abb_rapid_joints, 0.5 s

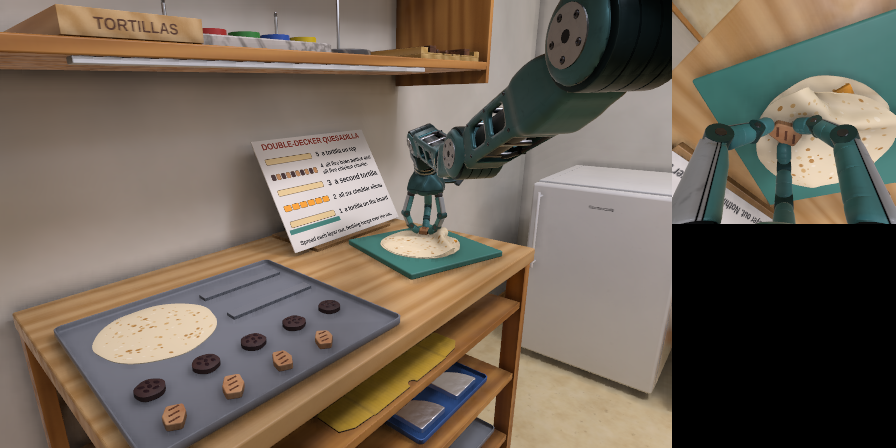R joints 45 57 39 -19 -61 -149, 509 -466 41, 0 1 -100, -32 95 0, 27, tips 0 -22 151, 18 11 152, -19 11 151. Torso joints 657. Base. Camera 13 546 384, 59 -76 -28, -79 -61 -3
MoveAbsJ [44.6,57.5,39.1,-19.2,-61.4,-149.1], vmax, fine, tool0;
g_MoveTo 26.6;
Set_thumb [0.0,-22.1,151.4];
Set_index [18.3,10.6,151.6];
Set_middle [-18.6,10.8,151.4];
Set_torso [656.7];
Set_base [0.0,0.0,0.0];

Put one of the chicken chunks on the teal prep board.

MoveAbsJ [44.4,57.1,39.3,-19.4,-60.8,-148.8], vmax, fine, tool0;
g_MoveTo 36.1;
Set_thumb [0.0,-31.1,151.4];
Set_index [25.3,14.6,151.6];
Set_middle [-25.6,14.8,151.4];
Set_base [0.1,0.0,0.0];
